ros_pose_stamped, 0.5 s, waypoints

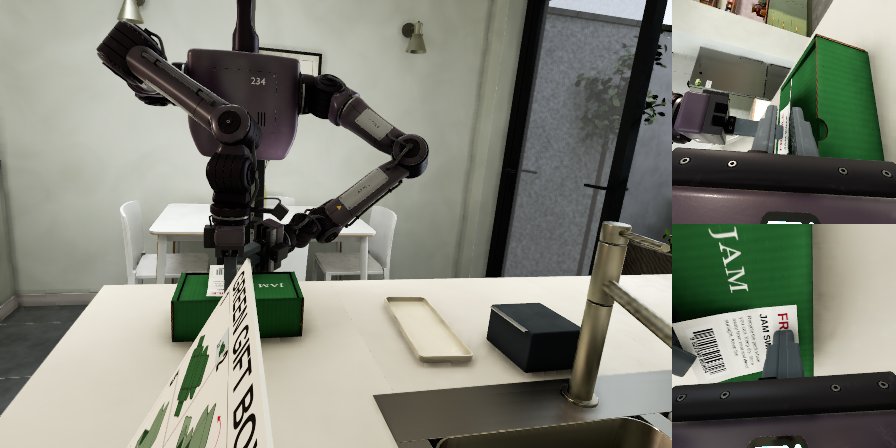R 552 -16 89, 0 0 -100, 100 1 0, 0. L 457 -10 104, 68 -72 -16, -24 -1 -97, 14. Base. Camera 1302 10 388, -95 21 -22, 20 98 7
right_pose: {position: {x: 0.5518, y: -0.0157, z: 0.0895}, orientation: {x: 0.704, y: 0.710, z: 0.001, w: 0.001}}
right_gripper: {position: 0.0000}
left_pose: {position: {x: 0.4572, y: -0.0100, z: 0.1038}, orientation: {x: -0.345, y: 0.680, z: -0.620, w: 0.183}}
left_gripper: {position: 0.0141}
base: {forward: 0.0000, left: 0.0000, turn_left: 0.000}

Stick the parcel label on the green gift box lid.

right_pose: {position: {x: 0.5514, y: -0.0158, z: 0.0856}, orientation: {x: 0.703, y: 0.711, z: 0.001, w: -0.001}}
right_gripper: {position: 0.0002}
left_pose: {position: {x: 0.4404, y: 0.0037, z: 0.1082}, orientation: {x: -0.345, y: 0.681, z: -0.621, w: 0.182}}
